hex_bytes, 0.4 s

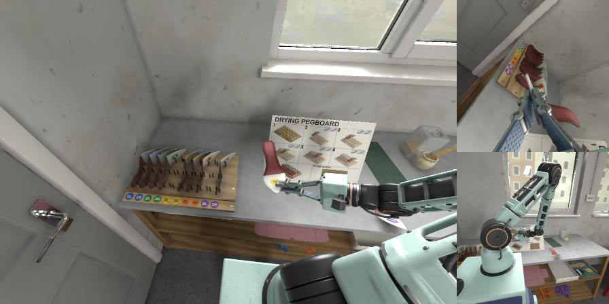R 178 539 323, -84 39 38, -21 -87 44, 3. Base. Head 6 49. Camera 762, 0 75 66, 100 0 0

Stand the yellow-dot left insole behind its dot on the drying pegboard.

818ACEB039F58A31EAFFF800800800800800
